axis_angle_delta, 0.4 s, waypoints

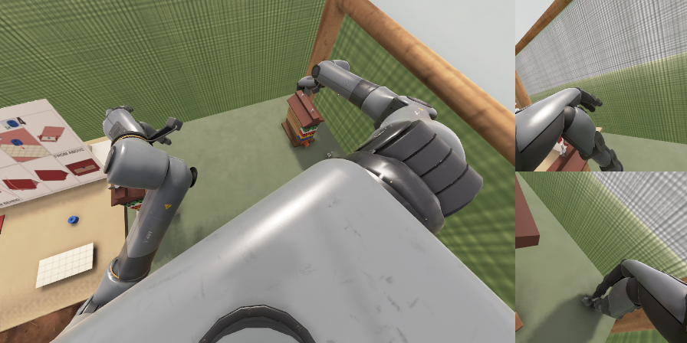R 542 -598 20, 0 0 -100, 100 7 0, 0, tips 16 39 123, 24 52 125, 6 44 69, -13 40 61. L 507 39 282, 52 -22 -82, -82 -38 -42, 96, tips 17 13 122, 29 -106 123, 6 -107 125, -18 -107 121. Base. Camera 100 -34 642, 35 -24 -91, -57 -83 0

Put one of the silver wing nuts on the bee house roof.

right position: -0.2 0.2 2.7; rotation: -0.20 -0.25 -0.95 0.4; thumb: 0.3 0.7 -0.2; index: -0.1 -0.8 -0.3; middle: 0.0 0.0 -0.5; ring: 0.0 0.1 -0.4
left rotation: -0.57 -0.51 0.65 0.2; middle: 0.0 0.0 0.0
base: 0.0 0.0 -0.1
